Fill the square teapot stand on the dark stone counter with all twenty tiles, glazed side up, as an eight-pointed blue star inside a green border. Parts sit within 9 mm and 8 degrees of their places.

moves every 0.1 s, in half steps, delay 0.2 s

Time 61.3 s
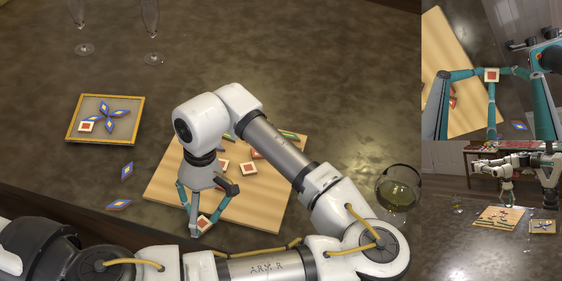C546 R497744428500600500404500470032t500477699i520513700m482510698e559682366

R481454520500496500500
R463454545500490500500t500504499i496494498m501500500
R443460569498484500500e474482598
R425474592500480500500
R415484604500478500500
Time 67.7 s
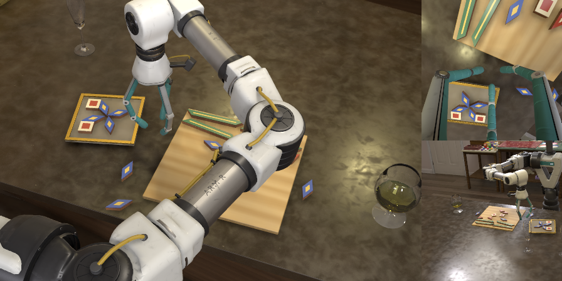C546 R472734489500600500459500409041t500473700i524514700m477513699e527675423

R617498425498486498500
R609500428498486498500
R597502437498486500500
R578506448498486500500
R555510464498488500500e529502446
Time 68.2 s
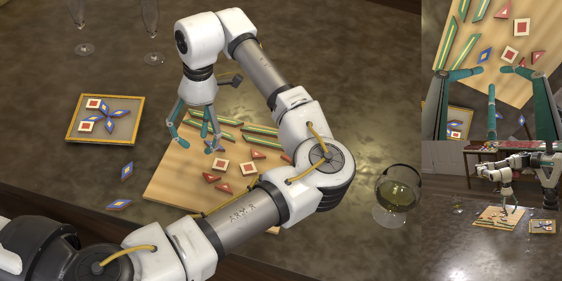C546 R497734474500600501468500405041t500473700i524514700m477513699e544677403

R535512478
R516510487500496498500
R505504495
hold
hold
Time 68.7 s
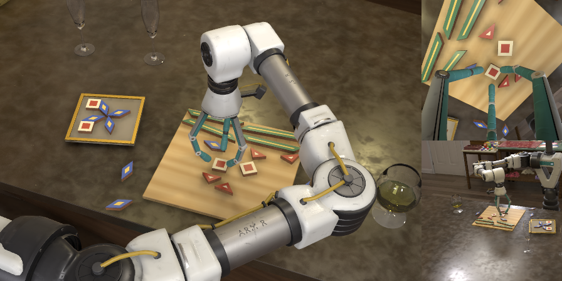C546 R507737468499600500474500403041t500473700i524514700m477513699e550677392

hold
R498508498t500498500i502501500m498501501
R498518498500502500500
R498524498
R498522498
R498516498
R498512498
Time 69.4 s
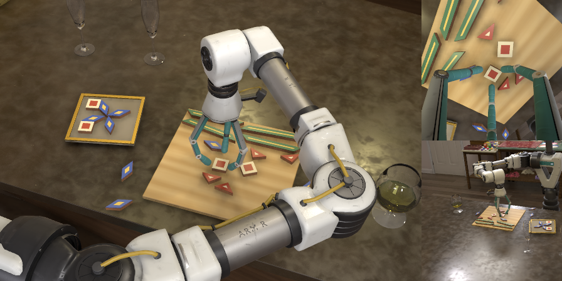C546 R507740468500600500473500404045t500471700i525515700m475514700e551679391

hold
hold
hold
hold
Rt500506500i495497500m505497500
